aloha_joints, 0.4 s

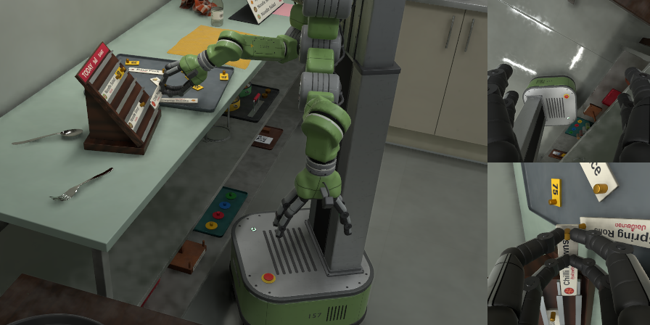R joints -29 -36 23 120 119 83 23, 446 -160 62, 75 -24 -61, -59 17 -79, 4, tips 19 -11 146, 18 9 146, -18 6 146, -18 -4 146. L joints 75 -21 81 53 121 147 -139, 186 583 90, 0 0 -100, 100 -8 0, 126, tips 18 74 147, 18 -74 147, -18 -74 147, -18 74 147. Torso joints 652. Base. Camera 549 1551 927, -17 -81 -56, -98 18 4
[1.305, -0.370, 1.409, 0.923, 2.108, 2.564, -2.418, 1.00, 0.018, 0.074, 0.147, 0.018, -0.074, 0.147, -0.018, -0.074, 0.147, -0.018, 0.074, 0.147, -0.499, -0.629, 0.400, 2.095, 2.079, 1.442, 0.400, 0.03, 0.019, -0.011, 0.146, 0.018, 0.009, 0.146, -0.018, 0.006, 0.146, -0.018, -0.004, 0.146, 0.652, 0.000, 0.000, 0.000]

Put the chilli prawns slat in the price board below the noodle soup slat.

[1.305, -0.369, 1.408, 0.923, 2.108, 2.564, -2.418, 1.00, 0.018, 0.074, 0.147, 0.018, -0.074, 0.147, -0.018, -0.074, 0.147, -0.018, 0.074, 0.147, -0.678, -0.478, 0.435, 1.952, 1.941, 1.609, 0.436, 0.00, 0.019, 0.009, 0.135, 0.018, -0.021, 0.128, -0.018, -0.024, 0.128, -0.018, 0.026, 0.126, 0.652, 0.000, 0.000, 0.000]
